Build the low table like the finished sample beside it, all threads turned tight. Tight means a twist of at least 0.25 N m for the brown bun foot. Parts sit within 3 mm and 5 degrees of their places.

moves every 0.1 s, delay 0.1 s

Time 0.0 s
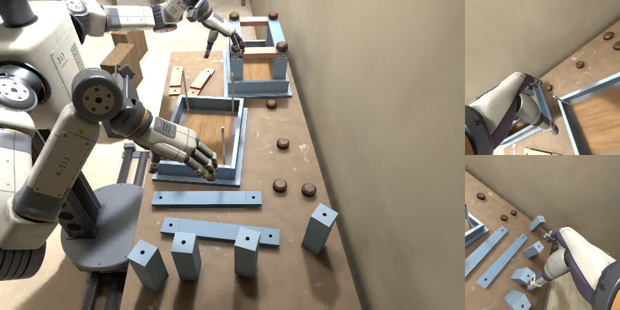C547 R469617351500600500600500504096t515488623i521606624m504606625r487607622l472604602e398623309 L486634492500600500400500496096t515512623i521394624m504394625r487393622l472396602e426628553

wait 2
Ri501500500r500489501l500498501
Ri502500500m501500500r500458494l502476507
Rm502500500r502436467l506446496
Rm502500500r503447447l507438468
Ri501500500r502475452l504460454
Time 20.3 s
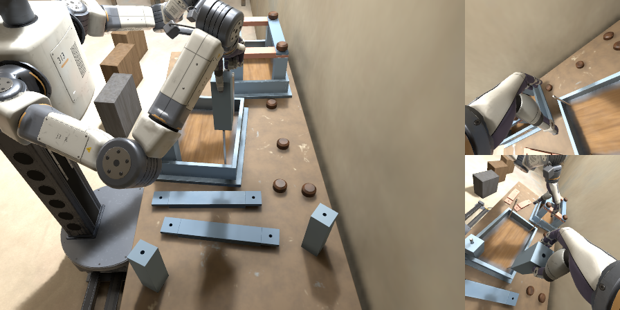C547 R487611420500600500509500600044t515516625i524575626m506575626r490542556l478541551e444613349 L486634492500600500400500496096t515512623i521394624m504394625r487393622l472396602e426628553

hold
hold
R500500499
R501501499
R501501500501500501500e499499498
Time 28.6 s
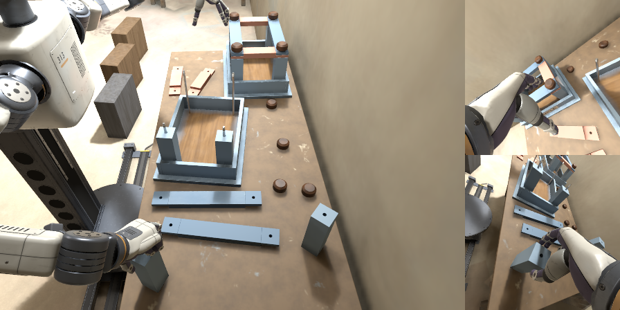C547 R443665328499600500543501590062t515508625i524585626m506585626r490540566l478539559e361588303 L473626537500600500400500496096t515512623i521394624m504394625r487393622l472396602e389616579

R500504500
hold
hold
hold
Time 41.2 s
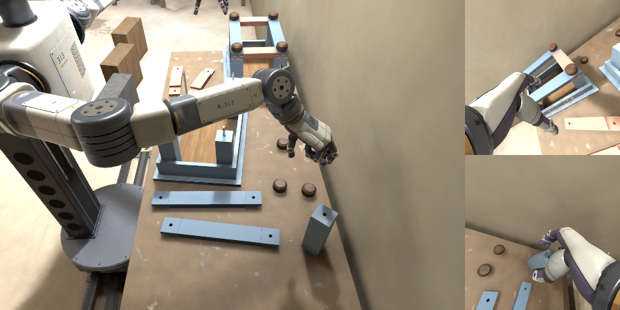C547 R541638376500600500596501474062t515508624i524585626m506585626r490540566l478539559e442589347 L472626562500600500400500496096t515512623i521394624m504394625r487393622l472396602e375610583

R516522461500519500500e508512514
R514529465500518499500e511515516
R511530473499514499500
R509528480499511500500
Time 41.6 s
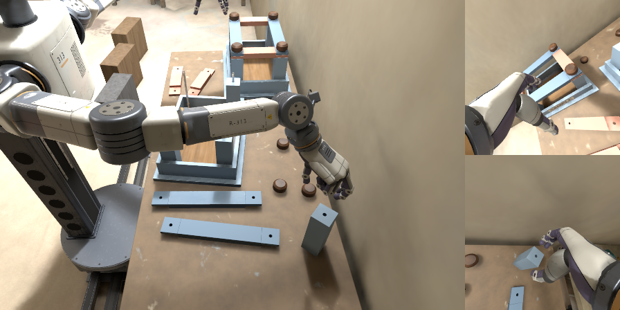C547 R548646359499600501586501448062t515508624i524585626m506585626r490540566l478539559e446594353 L472626562500600500400500496096t515512623i521394624m504394625r487393622l472396602e375610583

R505520488500507500500
R503514494500504499500
R501506497
hold
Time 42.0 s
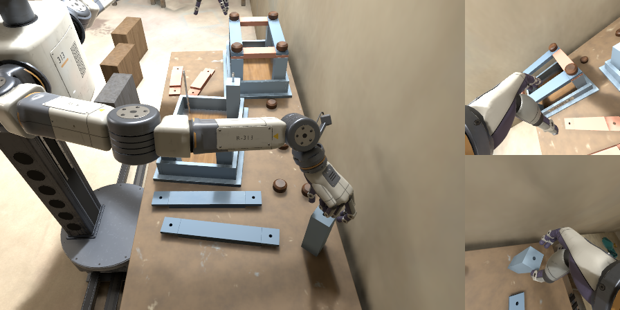C547 R551656353500600500579500438062t515508624i524585626m506585626r490540566l478539559e448601358 L472626562500600500400500496096t515512623i521394624m504394625r487393622l472396602e375610583

hold
hold
R500503500
R500507500
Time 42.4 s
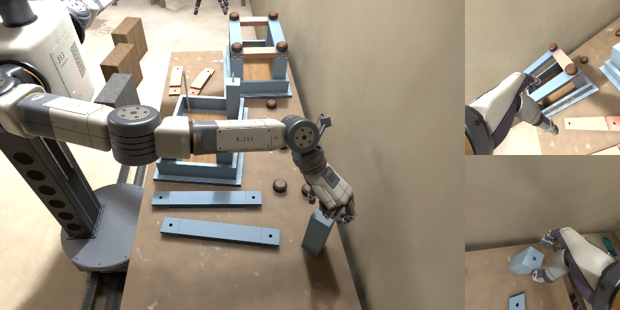C547 R551656353500600500579500438062t515508624i524585626m506585626r490540566l478539559e448601358 L472626562500600500400500496096t515512623i521394624m504394625r487393622l472396602e375610583

R500512501
R501515501
R501517501500501501500
R500518501
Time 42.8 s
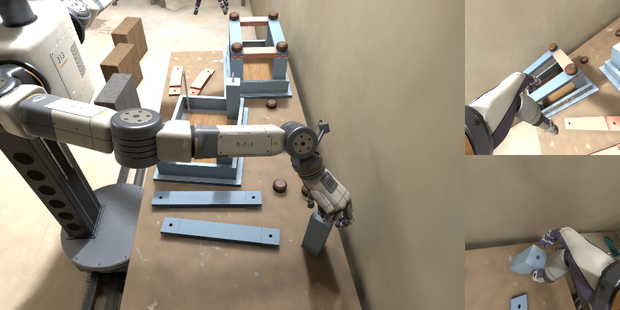C547 R551662353500600500579500438062t515508624i524585626m506585626r490540566l478539559e449603358 L472626562500600500400500496096t515512623i521394624m504394625r487393622l472396602e374610583

R500514501
R499509500
hold
R500501499
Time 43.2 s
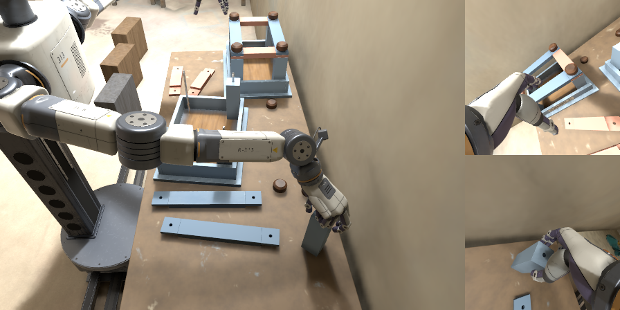C547 R551667353499600500578501438062t515508624i524585626m506585626r490540566l478539559e449607360 L472626562500600500400500496096t515512623i521394624m504394625r487393622l472396602e374610583

hold
hold
Rt500506500i500494500m500493500
Rt500512500i500488500m500487500
Rt500512500m500487499
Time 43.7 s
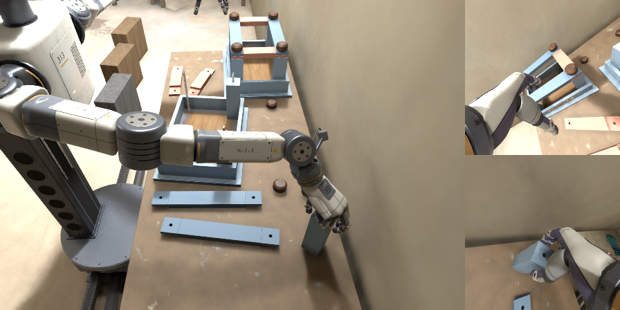C547 R551667353499600500578501438060t515509624i524584626m506584626r490540566l478539559e449607360 L472626562500600500400500496096t515512623i521394624m504394625r487393622l472396602e375610583

Rt500510500i500495500m500494499
Rt501503500m500497499
Rt501513498i499495499m500493498r500500498l500500498
Rt502521496i499490498m499489497r500500497l501500497
Rt502523495i499489498m499488496
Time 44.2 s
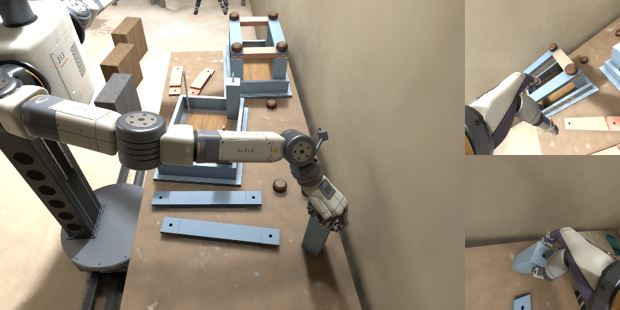C547 R551667353499600500578501438046t515516625i524576626m507576626r490540565l478539558e449607360 L472626562500600500400500496096t515512623i521394624m504394625r487393622l472396602e375610583

R500499501t502524495i499487498m499485496r500500497l501501498
R500495501r500500497l501500498
R499490502500499500500t501524495m500486496l500500498
R495480506500496499500r500500497l500500498
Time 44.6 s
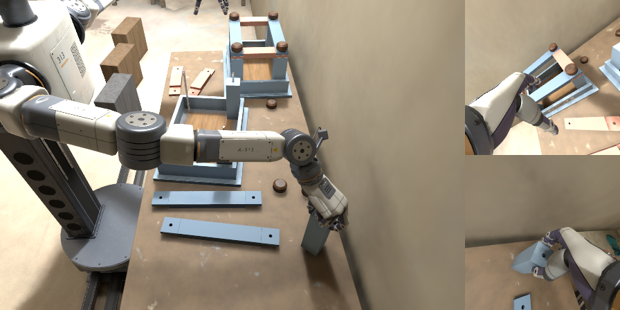C547 R551666353499600500578501438044t515516625i524576626m506575626r490540561l479540555e449607360 L472626562500600500400500496096t515512623i521394624m504394625r487393622l472396602e374610583

R491472511500493499500e491475477
R486464517500490500500r500500497l500501498
R483460524500487501500
R481458528500484500500
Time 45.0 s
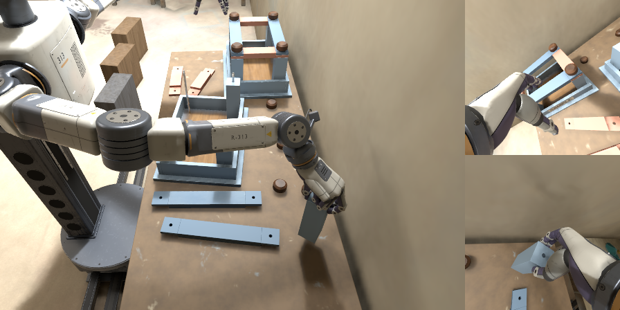C547 R547654359500600500585500448044t515516625i524575626m506575626r491540559l479540553e446598352 L472626562500600500400500496096t515512623i521394624m504394625r487393622l472396602e375610583

R479458529500483500500r499501499l500501498
R478457530500483500500
R478458530500483501500e487479488
R479458531501483501500r500501499e489480492
